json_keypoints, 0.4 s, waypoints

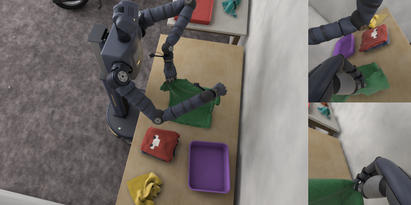R 653 -51 1005, 18 26 -95, 54 78 31, 0, tips 16 41 125, 20 55 126, 3 49 126, -13 47 122, -27 49 109. L 322 -44 1005, 3 -8 -100, -37 93 -8, 0, tips 16 -42 125, 20 -55 127, 6 -50 127, -13 -47 122, -28 -49 109. Base. Camera 469 -887 2382, -13 43 -89, 97 24 -2
{"right": {"points": [632.3, -82.4, 1118.9, 647.9, -58.8, 1001.9, 658.7, -43.2, 1008.2], "thumb": [15.9, 41.0, 124.8], "index": [20.3, 54.7, 126.3], "middle": [3.4, 48.5, 126.1], "ring": [-12.9, 47.4, 121.7], "little": [-27.2, 49.0, 109.3]}, "left": {"points": [317.8, -34.4, 1124.5, 318.0, -34.5, 1004.1, 325.3, -53.1, 1005.8], "thumb": [15.7, -41.5, 125.4], "index": [19.7, -55.1, 126.7], "middle": [5.6, -49.8, 126.7], "ring": [-12.7, -47.3, 122.0], "little": [-27.5, -49.0, 109.1]}, "base": [0.0, 0.0, 0.000]}

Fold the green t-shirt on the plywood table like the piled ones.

{"right": {"points": [631.6, -32.8, 1079.4, 646.4, -11.3, 961.8, 657.5, 4.2, 967.8], "thumb": [19.9, 77.6, 104.6], "index": [19.6, 32.9, 116.0], "middle": [5.3, 37.3, 119.9], "ring": [-12.8, 47.4, 121.7], "little": [-27.0, 49.5, 109.3]}, "left": {"points": [317.9, 12.8, 1084.0, 317.4, 14.0, 963.6, 324.4, -4.6, 965.0], "thumb": [20.2, -79.6, 105.8], "index": [19.6, -32.0, 116.4], "middle": [4.7, -37.2, 119.5], "ring": [-12.7, -47.2, 121.9], "little": [-27.5, -49.7, 109.0]}}
